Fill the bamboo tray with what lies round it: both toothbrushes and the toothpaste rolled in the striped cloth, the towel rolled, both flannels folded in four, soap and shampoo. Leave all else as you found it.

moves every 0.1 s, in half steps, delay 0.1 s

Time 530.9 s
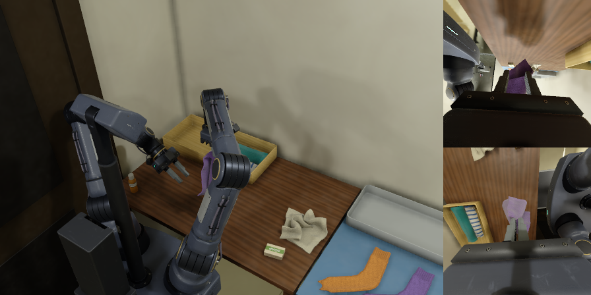C539 R483758563500600500443499418004e497708486 L448808588568557454556500583034e367718580

hold
hold
hold
hold
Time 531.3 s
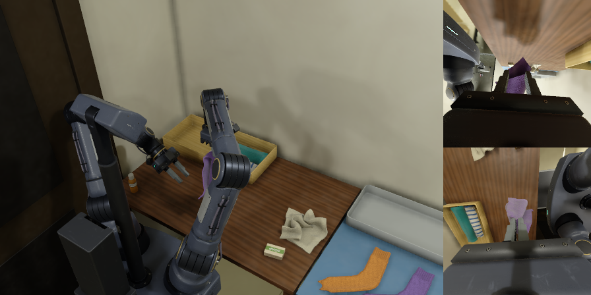C539 R483758563500600500443499418004e497708486 L448808588568557454556500583034e367718580

hold
hold
hold
hold
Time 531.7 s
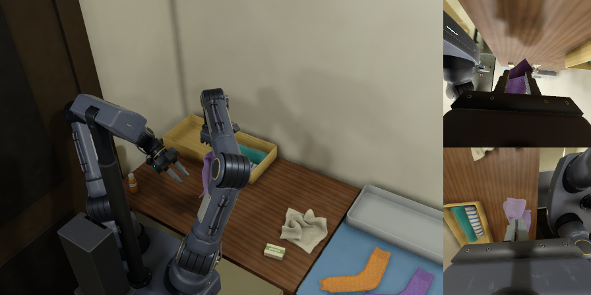C539 R483758563500600500443499418004e497708486 L448808588568557454556500583034e367718580

hold
hold
hold
hold
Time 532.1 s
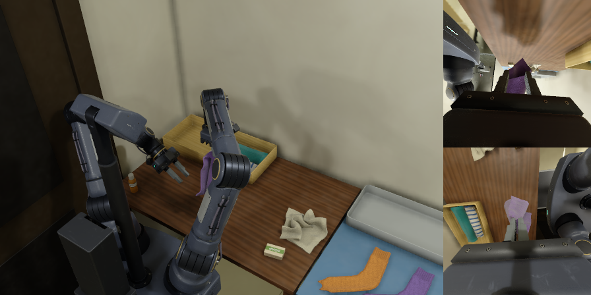C539 R483758563500600500443499418004e497708486 L448808588568557454556500583034e367718580

hold
hold
hold
hold
